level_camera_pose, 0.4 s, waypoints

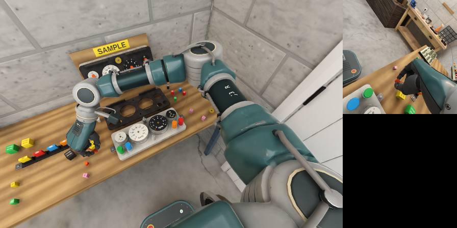R -272 509 201, 1 100 1, -56 1 -83, 0, tips 15 37 125, 16 60 125, 7 44 68, -10 41 60, -21 40 55. Base. Camera 599, 0 82 57, 100 0 0
R432627300501600501444501417000t500500500i500500500m500500500r500500500l500500500 B500500500

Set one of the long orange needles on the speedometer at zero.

R443627308500600501494501400000t501506498i501495499m500500501r500500501
